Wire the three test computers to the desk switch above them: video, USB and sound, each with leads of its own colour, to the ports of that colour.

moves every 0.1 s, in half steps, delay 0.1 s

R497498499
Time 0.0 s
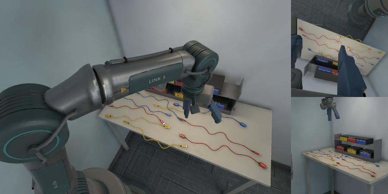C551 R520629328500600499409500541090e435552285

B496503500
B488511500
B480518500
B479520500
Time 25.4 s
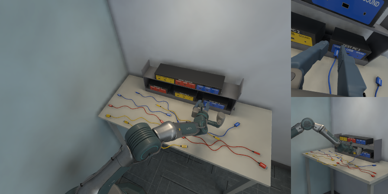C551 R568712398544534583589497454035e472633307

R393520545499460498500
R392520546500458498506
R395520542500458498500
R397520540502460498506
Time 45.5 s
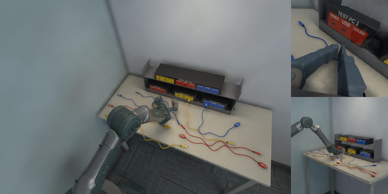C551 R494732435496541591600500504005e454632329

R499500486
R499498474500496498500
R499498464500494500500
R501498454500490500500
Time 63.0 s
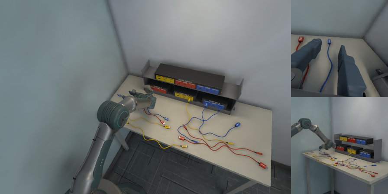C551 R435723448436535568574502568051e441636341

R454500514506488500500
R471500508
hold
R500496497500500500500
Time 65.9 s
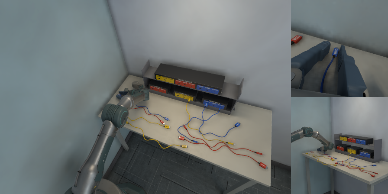C551 R413733458417534545548499588027e435659355

hold
hold
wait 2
R498486492
R495470482499504498500
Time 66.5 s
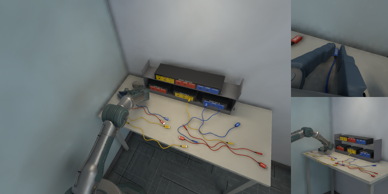C551 R413733458417534545548499588014e435659355

R493444463501508497500
R493430442502514499500
R515436425500520500500
R542456417498524501500
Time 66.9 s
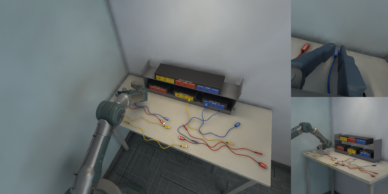C551 R412724451420534550553499585014e433643349

R571472423498526501500
R590478434500526500500
R601480440500526500500
R605482443500526500500
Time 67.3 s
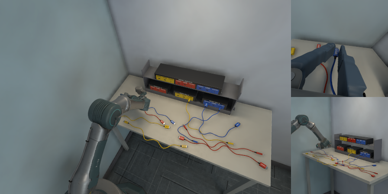C551 R425717436431534564568499573014e437626336

R605484444500526500500
R606484445500526500500
R606486448500524500500
R606484449500524500500
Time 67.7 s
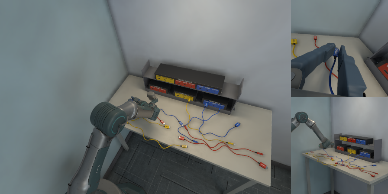C551 R447714424444533576581499559014e444620325

R606486449500526500500
R605484447501526498500
R606484448501526498500
R606486450498526499500
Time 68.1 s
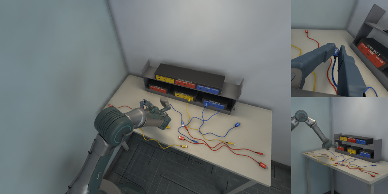C551 R469711413459533585590499544014e450617315

R606488452500526500500
R609488452500526500500
R610492455500526500500
R610494457500526500500
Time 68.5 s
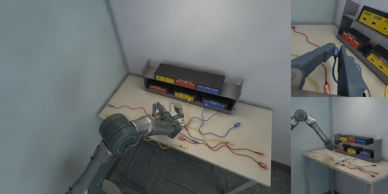C551 R492709403475533591596499527014e456616307

R611496462500528498500
R612498464500528498500
R616500467500528500500
R617504471500528500500
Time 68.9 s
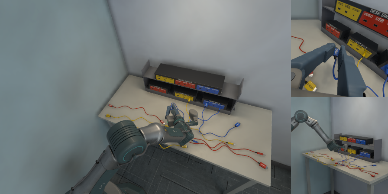C551 R516708394493533594600499508014e462618301

R617508479500528500500
R616512484500526498500
R616518491500526498500
R618522496500528498500
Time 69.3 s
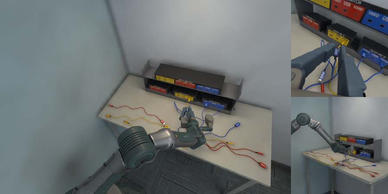C551 R541710389510533594599499490014e470625299

R615522498500528500500
R610522499500526500500
R597518499502524500500
R579514499501520498500
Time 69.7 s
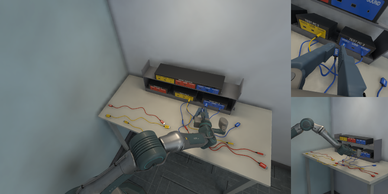C551 R565716388526533591596500472014e478636300

R552508499499514498500
R530504500500508500500
R513500501
hold
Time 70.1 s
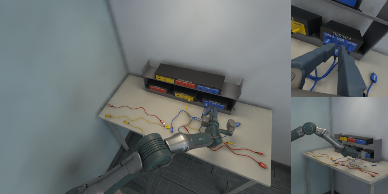C551 R578718388536533588593499462014e481643301

hold
hold
hold
hold
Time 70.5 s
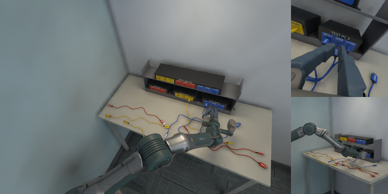C551 R579719388536532587592500462014e482644301

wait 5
R496496500
hold
hold
hold
R499496503499504498500
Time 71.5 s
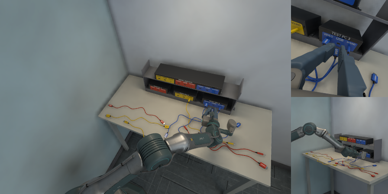C551 R579719388536532587593500462014e482644301

R499496507497508499500
R501498513497514499500
R504498516495518498500
R504500518495516498500
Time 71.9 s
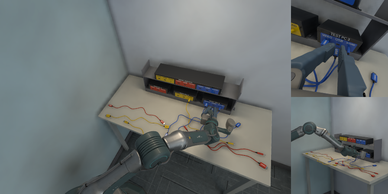C551 R579719390542533584590498456014e480643303

R504496518497512497500
R505496515
R504496513500504500500
R505498511
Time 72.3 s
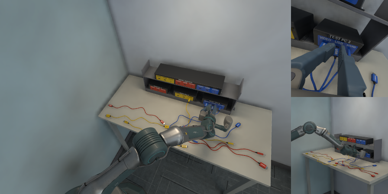C551 R581719394549535580586496449014e478642306

R503496510500500500500
hold
hold
hold
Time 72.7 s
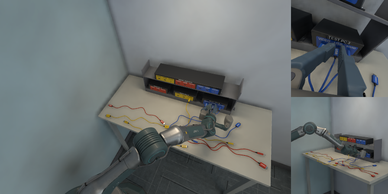C551 R581719395549535580586496449014e478643307

hold
R500496513502500499500
R500496522
R501494529504500498500
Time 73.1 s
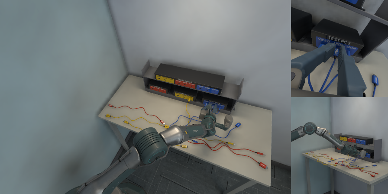C551 R582719396549535580586497449014e478644307

R499494530
R500492531
R500492527
R499494516
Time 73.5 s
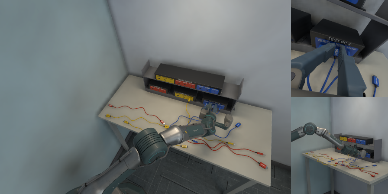C551 R582719396549536579586496449014e479645308

R494496501
R493496495502498499500
R492496493
R492496493
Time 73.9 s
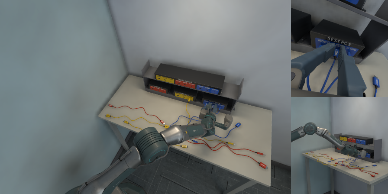C551 R582719397549534580586496449014e478644308

hold
hold
R494496496498500501510
R496496500498500501506
hold
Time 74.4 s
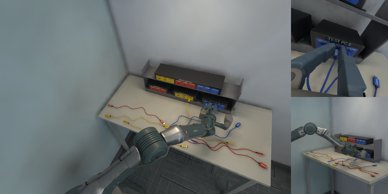C551 R582719397549534580586496449014e478644308

R495494498
R495486494
R492474484500498500500
R477452467499494498500
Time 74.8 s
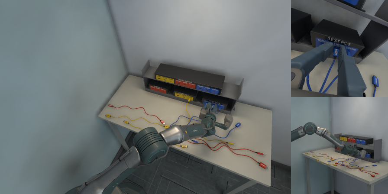C551 R582718396549535580586496449020e478643308

R462438454499486498505
R450436448498476496500
R442454448497466499505
R441466448496462499500
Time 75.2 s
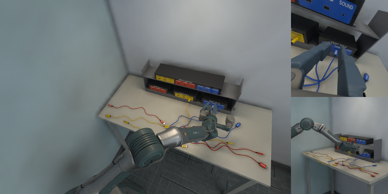C551 R575707388542535584590494457025e475632301

R440472449494460499503
R439472449494460499500
R440474451492460501500
R444474451488462502500
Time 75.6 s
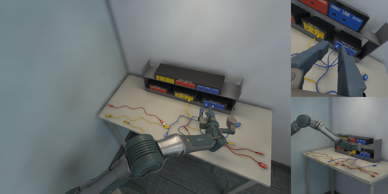C551 R564702378519538591598492482031e474627292

R445476451486462503505
R445476452484462502500
R447478453484464501500
R450478455482466500500
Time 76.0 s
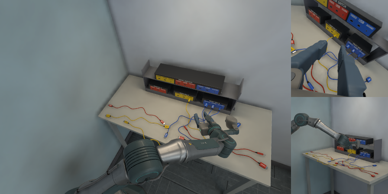C551 R553697368495546588599493509036e473624287

R455480457481468501504
R462482466482474503500
R471488473487480502500
R478490479489486500500
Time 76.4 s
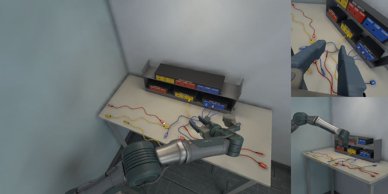C551 R544693359477557579595497530040e472622285

R483492483491490501500
R489494489
hold
R496496499500498500500
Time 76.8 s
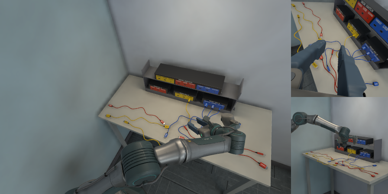C551 R541692356471561574593500537040e472622285

hold
hold
hold
hold
R497510503504500500500
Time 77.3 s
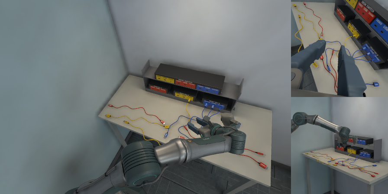C551 R541692356470561573593500538040e472622285

R495526507510498502505
R493554512518494503500
R490574518524492504509
R491588520530492507500
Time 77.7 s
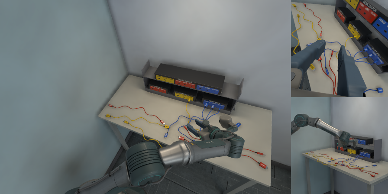C551 R540700358467554577591498540047e475626286

R490588520530492506503
R491578516528494504500
R492560514521494504500
R493540507515496503500
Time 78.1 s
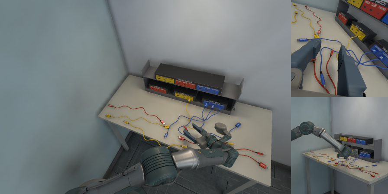C551 R539718362461536584589493545052e485641288

R495524503509498502500
R496508502506500500500
R497500500
hold
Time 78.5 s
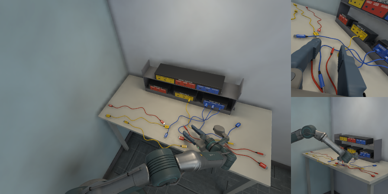C551 R538723363459531586589491546052e488648288

hold
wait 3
R492504506500502500491
R484510515500504500471
R474520525497504500500
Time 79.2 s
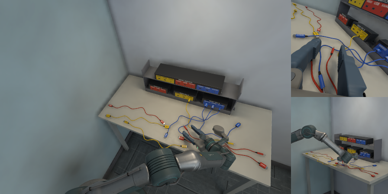C551 R537724364460531586589491545047e488648289

R469524529499506499481
R474528525
R483524514
R489520509
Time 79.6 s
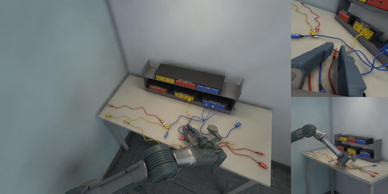C551 R532730369463531587590491542019e486647292

R491514508
R491510508
R491508508
hold
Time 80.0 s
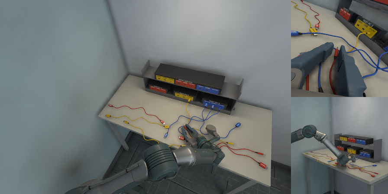C551 R531732371463533587590490542019e487648293

R492506504503502503481
R493504502
hold
hold
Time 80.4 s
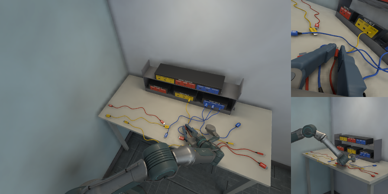C551 R531733371463534587590491542007e486648294

hold
hold
hold
R498500493
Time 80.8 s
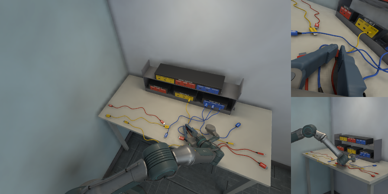C551 R531733371463534586590490542007e486648294

R502494481
R510484469
R512470466505502504500
R499452492501510506500
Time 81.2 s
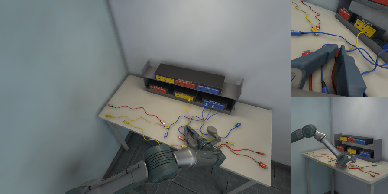C551 R532731367463531588591491541007e487648292

R480444525499520507500
R464458561500528507500
R456478578499532509500
R452490588501534512500
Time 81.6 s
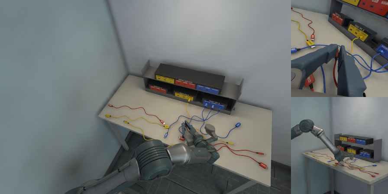C551 R528723374476530592596496526007e481637292

R452490587501536511500
R451492584500536510500
R452490584501536510500
R452492584501536512500
